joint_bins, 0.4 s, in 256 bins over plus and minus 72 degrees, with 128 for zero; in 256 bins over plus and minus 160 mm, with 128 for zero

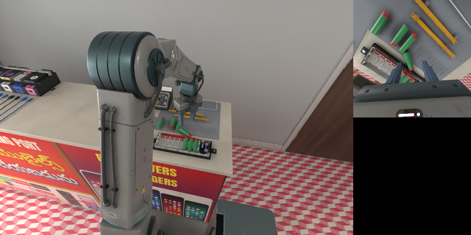R joints 83 20 -16 105 7 56 -57, 16 -469 71, 1 0 -100, -70 -71 -1, 50. Torso joints 563. Base. Head -77 42. Camera -58 69 584, 16 -72 -68, -98 -22 0

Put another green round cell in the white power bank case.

131 132 140 122 124 129 83 185 128 128 128 128 128 128
